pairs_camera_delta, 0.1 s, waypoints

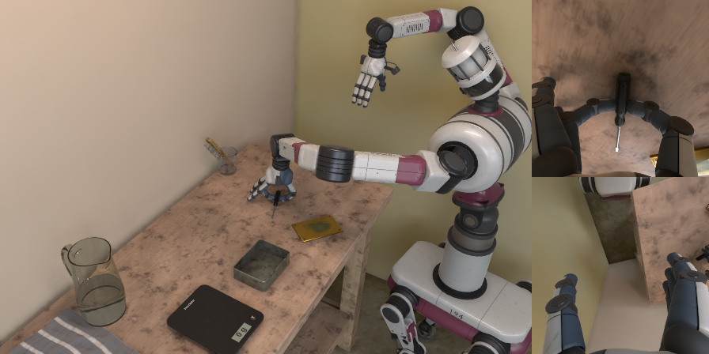R 378 -297 1871, 0 82 58, -67 43 -60, 126, tips 0 -75 145, 23 74 147, 0 74 147, -23 74 147. L 37 81 1856, -9 80 59, 98 16 -8, 12, tips 0 17 129, 23 -92 137, 0 -13 131, -23 -93 137. Camera 1144, 0 -82 -58

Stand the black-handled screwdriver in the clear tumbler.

R: position x=+0 y=+0 z=+0 | L: position x=-10 y=-41 z=-29 rotation rx=+5.3 ry=-5.5 rz=-1.7 grip=-12 thumb thumb_x=+0 thumb_y=-3 thumb_z=-2 index index_x=+0 index_y=-2 index_z=-2 middle middle_x=+0 middle_y=+4 middle_z=-2 ring ring_x=+0 ring_y=-5 ring_z=-4
